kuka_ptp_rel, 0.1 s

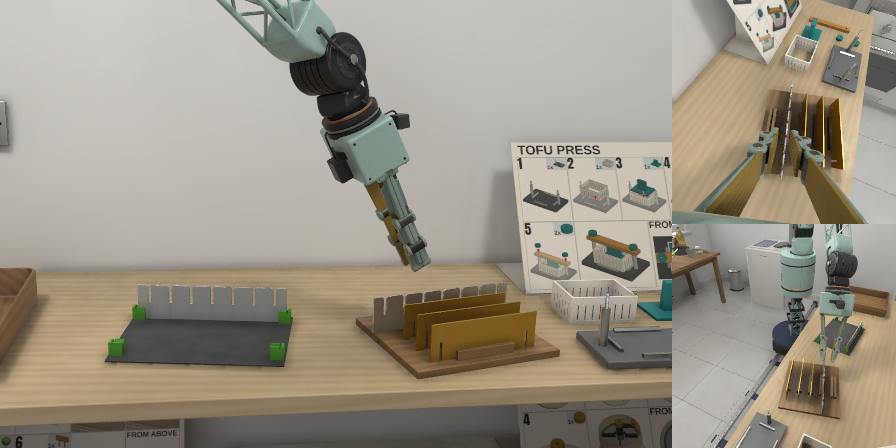R joints 95 58 73 -16 24 28, -96 -1103 141, -15 -43 -89, -94 33 0, 23. Torso joints 227. Base. Camera -1032 -111 553, 72 -64 -26, -66 -75 2

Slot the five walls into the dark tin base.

PTP_REL {A1 0.18, A2 0.76, A3 -0.95, A4 0.48, A5 0.07, A6 -0.75}
